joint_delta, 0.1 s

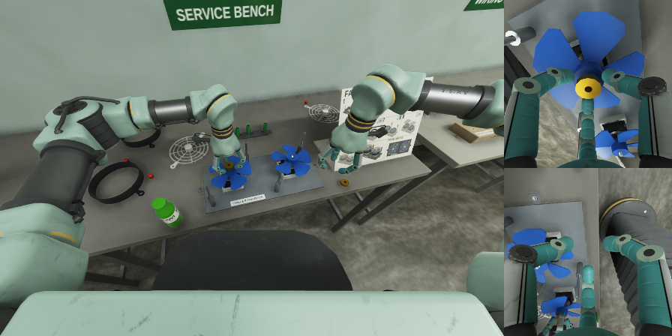R joints 104 53 -103 116 -115 102 50, 442 -260 175, 0 0 -100, -94 35 0, 43, tips 0 -29 146, 26 15 146, -26 15 146. L joints 86 26 -90 102 -128 108 65, 483 83 117, -1 0 -100, 92 39 -1, 40, tips 0 28 147, 24 -14 146, -24 -14 147. Torso joints 478. Base. Head 0 52. Camera 103 -1 587, 62 0 -79, 0 -100 0

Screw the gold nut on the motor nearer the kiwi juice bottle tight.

Rt500499500i500500500m500500501 L464496551497442564838499t500499500i500500500m500500500 B500500500
